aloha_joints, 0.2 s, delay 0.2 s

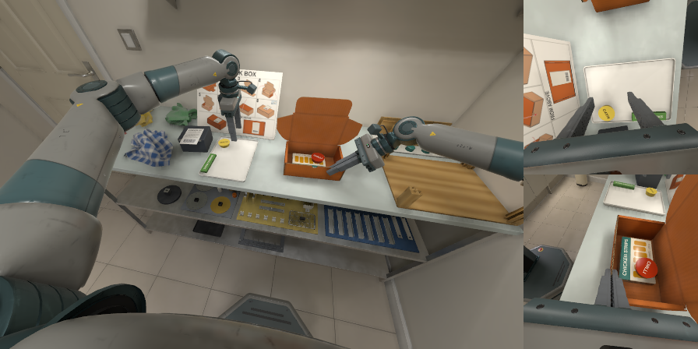R joints 87 49 -99 93 -56 55 -63, 632 -167 903, -2 66 -75, 100 3 0, 2. L joints 91 32 -87 74 -93 91 -45, 742 233 958, 6 0 -100, -100 -4 -6, 76. Torso joints 672. Base. Head 10 48. Camera 134 13 1395, 66 12 -75, 17 -98 0
[1.588, 0.556, -1.511, 1.300, -1.619, 1.589, -0.791, 0.59, 1.520, 0.860, -1.728, 1.620, -0.971, 0.953, -1.103, 0.02, 0.672, 0.000, 0.000, 0.000, 0.176, 0.837]

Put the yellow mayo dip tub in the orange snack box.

[1.583, 0.605, -1.507, 1.128, -1.628, 1.572, -1.003, 0.59, 1.513, 0.861, -1.726, 1.617, -0.965, 0.951, -1.110, 0.00, 0.672, 0.000, 0.000, 0.000, 0.178, 0.837]
